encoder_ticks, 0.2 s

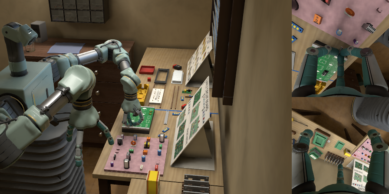R joints 119 60 -85 111 -123 146 89, 386 -319 318, 0 0 -100, 0 100 0, 142, tips 0 -82 147, 71 41 147, -71 41 147. L joints 97 51 -107 119 -119 92 -81, 428 244 59, 0 -1 -100, -51 -86 1, 3, tips 0 8 133, 11 -7 133, -7 -3 133. Torso joints 294. Base. Camera 708 -1236 984, -12 88 -46, 99 14 0
3401,2729,1084,3315,652,3711,3056,142,0,-82,147,71,41,147,-71,41,147,3149,2631,832,3399,690,3099,1128,3,0,8,133,11,-7,133,-7,-3,133,294,0,0,2048

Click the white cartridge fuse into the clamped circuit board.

3401,2729,1084,3315,652,3711,3056,142,0,-82,147,71,41,147,-71,41,147,3174,2720,800,3293,717,3091,932,0,0,6,131,8,-4,131,-4,-2,131,294,0,0,2048
